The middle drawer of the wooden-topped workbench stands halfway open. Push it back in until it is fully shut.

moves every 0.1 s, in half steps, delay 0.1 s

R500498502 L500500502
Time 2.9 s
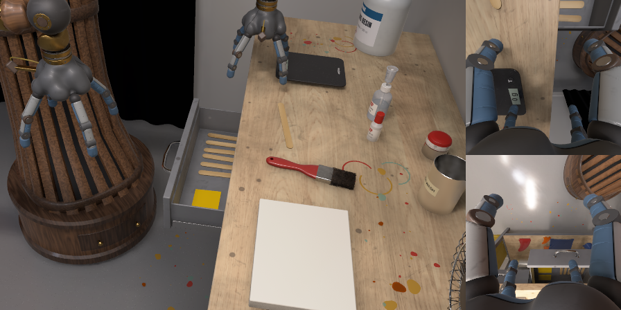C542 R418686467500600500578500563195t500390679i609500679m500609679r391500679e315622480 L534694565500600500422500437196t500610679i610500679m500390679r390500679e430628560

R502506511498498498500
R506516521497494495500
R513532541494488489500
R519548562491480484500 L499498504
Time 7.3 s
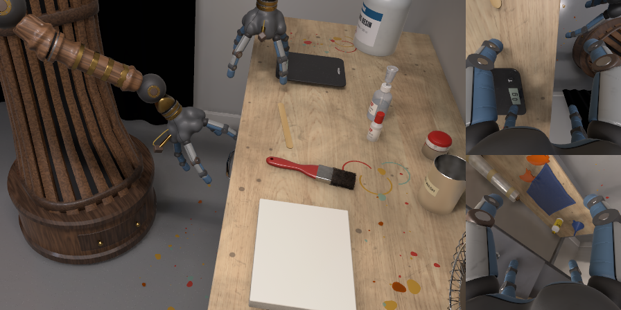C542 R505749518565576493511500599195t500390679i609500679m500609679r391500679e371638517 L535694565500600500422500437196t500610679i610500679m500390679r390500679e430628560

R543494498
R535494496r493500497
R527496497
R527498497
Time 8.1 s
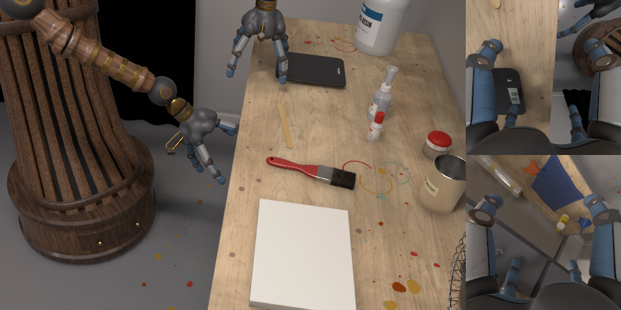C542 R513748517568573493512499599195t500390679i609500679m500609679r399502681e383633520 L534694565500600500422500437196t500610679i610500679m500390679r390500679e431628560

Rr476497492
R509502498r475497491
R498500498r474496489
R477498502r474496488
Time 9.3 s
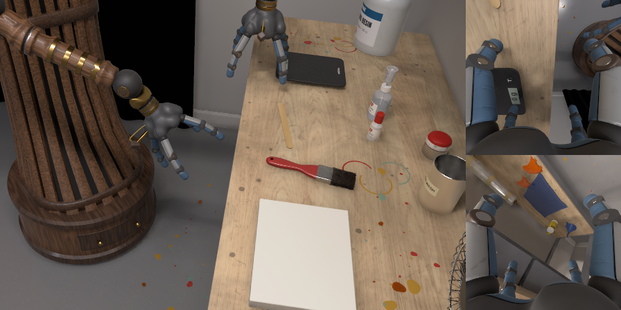C542 R484749521564577494510500599195t500390679i609500679m500609679r389500678e348648539 L534694565500600500422500437196t500610679i610500679m500390679r390500679e430628560

R484498501
R491498502
hold
hold
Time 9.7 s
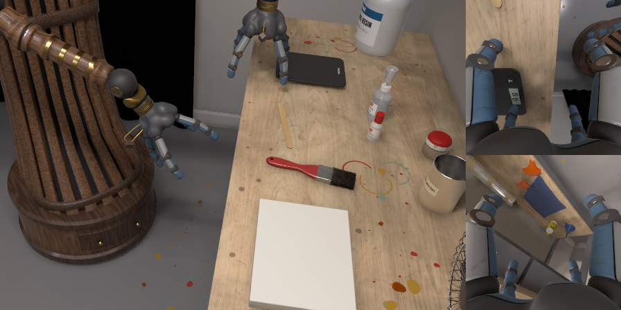C542 R482749521564577493510500599195t500390679i609500679m500609679r390500679e345649546 L535694565500600500422500437196t500610679i610500679m500390679r390500679e431628560

R498498500
hold
hold
hold
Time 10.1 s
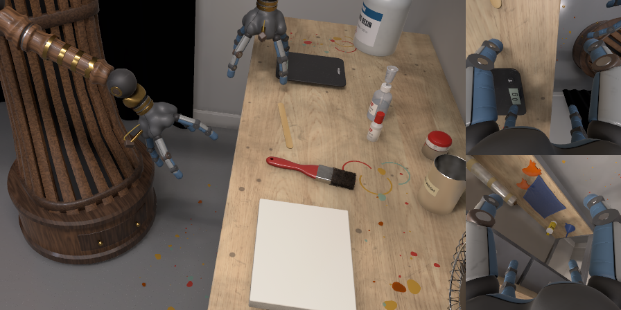C542 R482749521564577493511500599195t500390679i609500679m500609679r390500679e345649546 L535694565500600500422500437196t500610679i610500679m500390679r390500679e431628560

hold
hold
hold
hold
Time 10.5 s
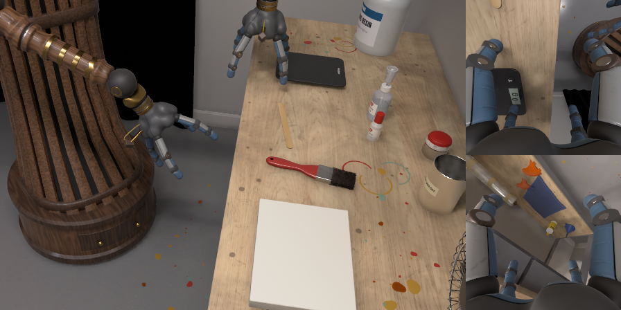C542 R482749521564577493511500599195t500390679i609500679m500609679r390500679e345649546 L535694565500600500422500437196t500610679i610500679m500390679r390500679e431628560

done
